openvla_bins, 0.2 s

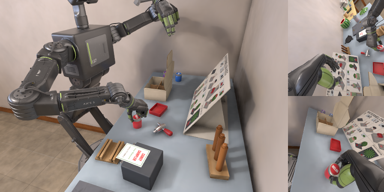R -33 103 842, -4 79 61, 82 -33 48, 24, tips 15 19 124, 15 72 125, 7 43 68, -10 40 61, -21 39 55. L 120 -299 819, 35 82 45, -18 -42 89, 22, tips 15 -28 124, 24 -65 125, 6 -65 125, -10 -40 66, -21 -39 59. Base. Camera 571, -5 -86 -51

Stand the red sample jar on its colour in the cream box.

128 128 128 128 128 128 25 128 128 128 128 128 128 128 128 125 128 129 126 128 128 127 128 128 128 128 128 128 60 128 128 128 128 128 128 128 128 128 128 128 128 128 128 128 128 128 128
